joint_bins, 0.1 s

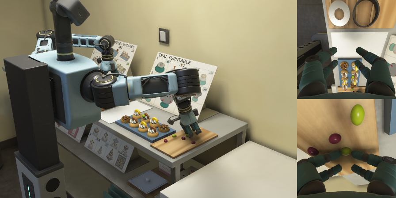R joints 99 40 -124 97 74 -59 0, 534 -220 11, 26 -12 -96, 43 90 0, 20, tips 19 -18 109, 19 18 109, -19 19 109, -19 -18 109. L joints 111 66 -107 119 -81 88 52, 412 254 166, 0 0 -100, 100 0 0, 43, tips 19 30 131, 19 -30 131, -19 -30 131, -19 29 131. Torso joints 712. Base. Camera -552 -1180 774, 60 70 -37, 76 -65 -1

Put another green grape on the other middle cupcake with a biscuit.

128 128 128 128 128 128 128 48 128 128 128 128 128 128 128 128 128 128 128 128 128 128 128 128 128 128 128 99 128 128 128 128 128 128 128 128 128 128 128 128 128 128 128 128
